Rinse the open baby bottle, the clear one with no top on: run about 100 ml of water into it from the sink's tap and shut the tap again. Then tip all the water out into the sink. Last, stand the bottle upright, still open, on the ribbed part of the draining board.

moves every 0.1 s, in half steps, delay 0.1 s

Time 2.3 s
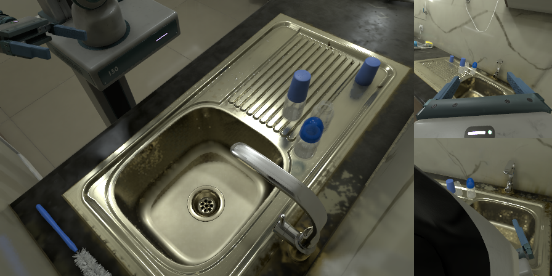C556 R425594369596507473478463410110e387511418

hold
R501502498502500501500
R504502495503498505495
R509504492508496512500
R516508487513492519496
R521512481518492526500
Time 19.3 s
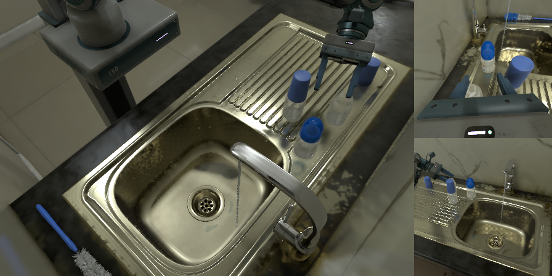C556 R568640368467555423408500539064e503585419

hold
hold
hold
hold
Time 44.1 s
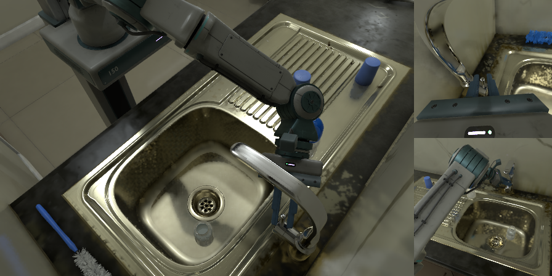C556 R528643290482553417404510527030e466572369

hold
R502498501
R502492504
R502484513
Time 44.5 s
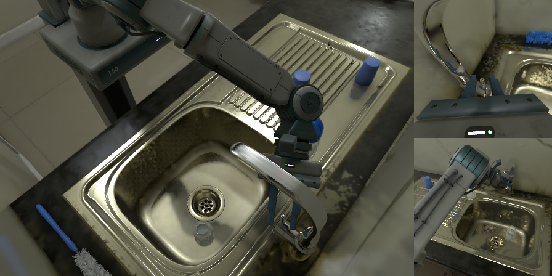C556 R527643290482553417404510527030e466572369

R506466526500500503500
R510448540500498503500
R512444560500496506500
R509454579502492507507e490446521
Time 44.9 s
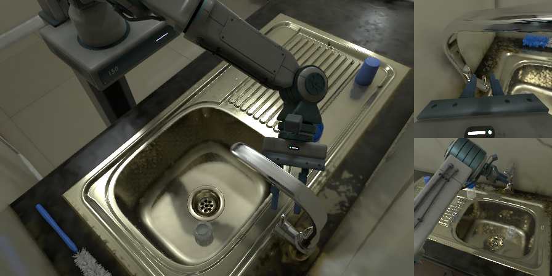C556 R529635296483553417404509526030e465566371

R503478592502488507500
R492502596502486507517
R477526591502484507500
R464542582502484507532
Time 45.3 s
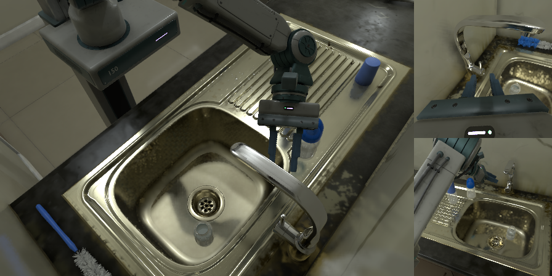C556 R529632316488553416401504517030e463555375

R448556561502486507500
R435566539503488503510
R432574518504488501500e473506477
R429576503504490501506e474518469
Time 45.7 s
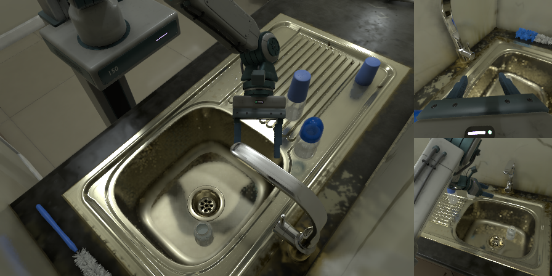C556 R517644327495553416400500506073e459550376

R433580492503490500500e475526465
R435580487503488500504
R436580479504488501500
R438578473504488501500
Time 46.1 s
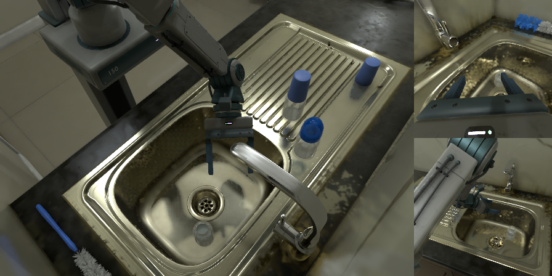C556 R503660325502555417400500498083e454555369

R441578470504486501500
R441580468504486501500
R445574469503488500500
R452568470503490500500
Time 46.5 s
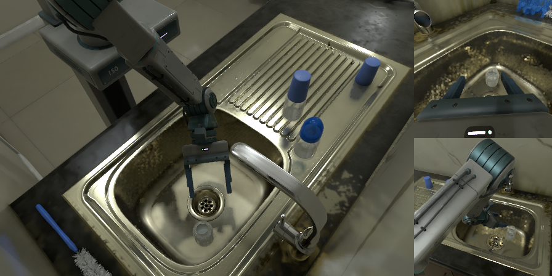C556 R491677319509558419401500488083e447564361

R464550477503492500500
R476532485503494500500
R488516492
R495506496
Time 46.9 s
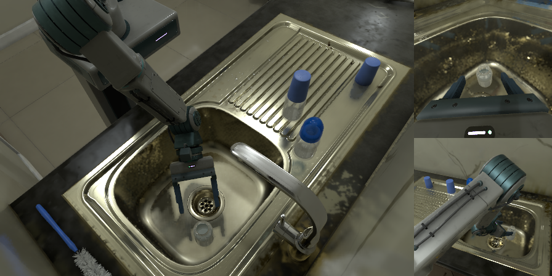C556 R485686314513559420401500483083e441572356

hold
hold
R501508496
R503518490
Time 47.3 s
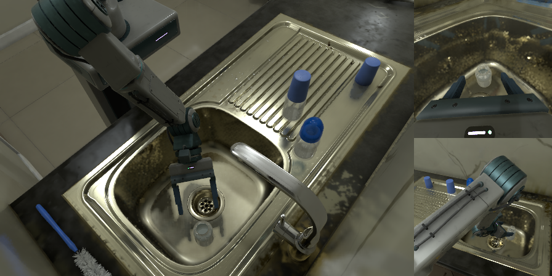C556 R484687314514559420401500483083e441572355

R504534480
R506544471
R506554468
R506556466
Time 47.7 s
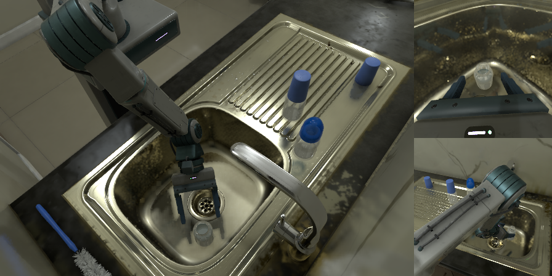C556 R485695309514559420401500483083e442579354

R506550468
R505540473
R504530480
R503520484
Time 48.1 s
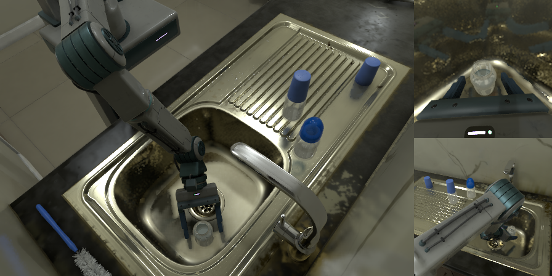C556 R486704303513559420401500483083e443589352

R502510491
R500502497
hold
R500500500500500500465
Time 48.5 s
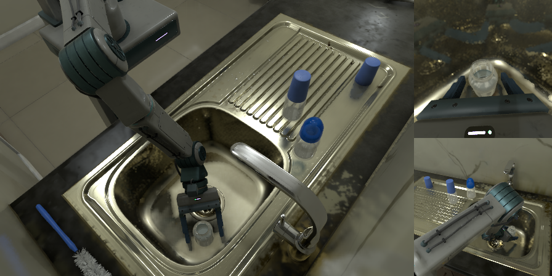C556 R487707301514559420401500483083e443592352

R500500500
hold
hold
hold
